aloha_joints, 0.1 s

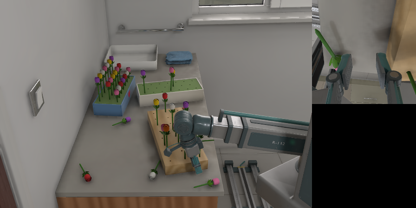R joints -57 99 32 38 -4 -113 163, 319 381 63, -8 -24 -97, 95 -30 0, 35. Torso joints 687. Base. Camera -567 1048 983, 76 -42 -49, -50 -87 -3
[-0.990, 1.730, 0.032, 0.038, -0.075, -1.978, 2.849, 0.36, 0.687, 0.000, 0.000, 0.000]

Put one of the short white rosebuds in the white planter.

[-0.988, 1.742, 0.031, 0.037, -0.069, -1.977, 2.803, 0.36, 0.687, 0.000, 0.000, 0.000]
